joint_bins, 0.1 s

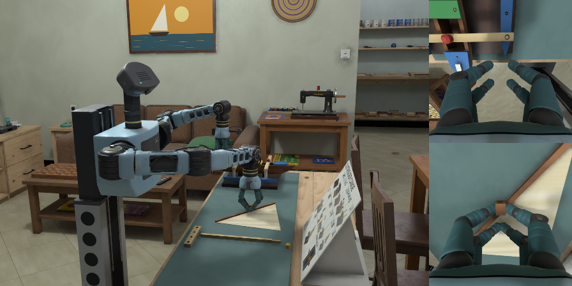R joints 88 -15 -98 52 93 -83 67, 475 127 31, 0 0 -100, 100 0 0, 9, tips 19 -12 130, 19 13 130, -19 5 129, -19 -5 129. L joints 96 108 -79 123 -83 105 -75, 303 453 159, 0 1 -100, -3 -100 -1, 23, tips 19 20 131, 19 -19 132, -19 -19 131, -19 19 131. Torso joints 609. Base. Camera 690 -1534 687, -20 95 -23, 98 21 -2

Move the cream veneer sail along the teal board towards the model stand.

128 129 128 130 128 128 128 0 128 128 128 128 128 128 128 128 128 128 128 128 128 128 128 128 128 128 128 52 128 128 128 128 128 128 128 128 128 128 128 128 128 128 128 128
